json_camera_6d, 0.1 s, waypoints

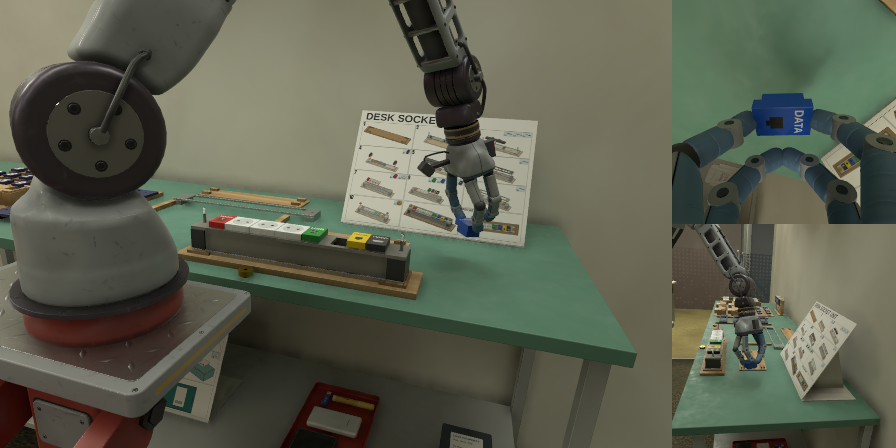R 265 -14 821, 28 89 36, -23 -30 92, 42, tips 19 -29 146, 18 29 146, -18 3 146, -18 -7 146. Base. Camera 322, 4 -95 -30
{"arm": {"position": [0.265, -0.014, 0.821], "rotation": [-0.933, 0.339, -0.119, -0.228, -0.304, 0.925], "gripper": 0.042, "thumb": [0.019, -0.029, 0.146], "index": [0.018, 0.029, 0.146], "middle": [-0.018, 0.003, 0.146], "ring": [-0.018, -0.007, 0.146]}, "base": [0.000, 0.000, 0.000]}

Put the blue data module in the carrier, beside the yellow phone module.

{"arm": {"position": [0.163, -0.029, 0.784], "rotation": [-0.957, 0.265, 0.119, 0.037, -0.296, 0.954], "gripper": 0.027, "thumb": [0.019, -0.010, 0.141], "index": [0.018, 0.002, 0.138], "middle": [-0.018, -0.021, 0.131], "ring": [-0.018, 0.017, 0.132]}, "base": [0.000, 0.000, 0.000]}
